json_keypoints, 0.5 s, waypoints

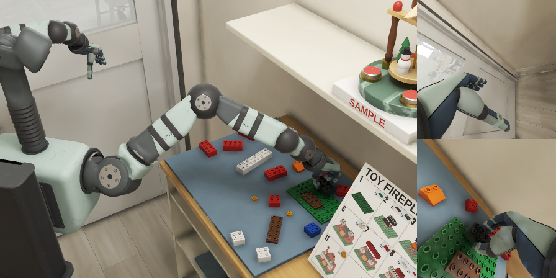R 322 -724 54, 0 0 -100, 68 -73 0, 26, tips 13 19 105, 20 58 105, 5 58 105, -8 35 47. L 515 58 235, 0 0 -100, -100 0 0, 81, tips 13 10 103, 18 -89 104, 3 -89 105, -11 -90 102. Base. Camera -806 -761 1063, 75 25 -61, 28 -96 -5
{"right": {"points": [321.9, -723.7, 174.3, 306.2, -707.2, 54.2, 337.8, -741.1, 54.3], "thumb": [12.8, 19.2, 104.5], "index": [19.9, 58.4, 105.3], "middle": [4.9, 57.9, 105.4], "ring": [-8.2, 35.4, 47.2]}, "left": {"points": [515.0, 57.4, 354.5, 464.5, 57.8, 234.6, 565.1, 57.7, 234.4], "thumb": [12.6, 10.3, 103.3], "index": [17.8, -89.0, 104.3], "middle": [3.4, -89.5, 105.3], "ring": [-10.6, -90.1, 102.1]}, "base": [0.0, 0.0, 0.000]}

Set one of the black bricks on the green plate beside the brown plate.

{"right": {"points": [311.8, -731.3, 166.6, 300.2, -720.5, 46.6, 323.3, -742.5, 46.6], "thumb": [13.9, 38.0, 99.4], "index": [18.9, 49.5, 103.2], "middle": [4.4, 47.9, 102.3]}, "left": {"points": [516.2, 58.6, 354.0, 465.6, 59.0, 234.2, 566.2, 59.0, 233.9]}}
